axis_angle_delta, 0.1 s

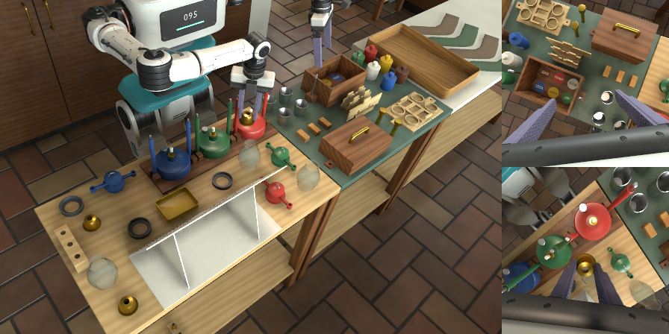R 393 55 164, 0 -1 -100, 72 70 -1, 37. L 345 443 229, 22 13 -97, 50 -87 0, 128. Base. Camera 1107 -633 1059, -45 47 -76, 63 77 10

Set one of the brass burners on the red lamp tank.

right position: -0.3 4.8 0.8; rotation: 0.03 -0.01 1.00 20.5; gripper: 3.3
left position: 0.0 0.0 0.0; rotation: -0.75 -0.60 -0.29 0.1
base: 0.0 0.0 0.0
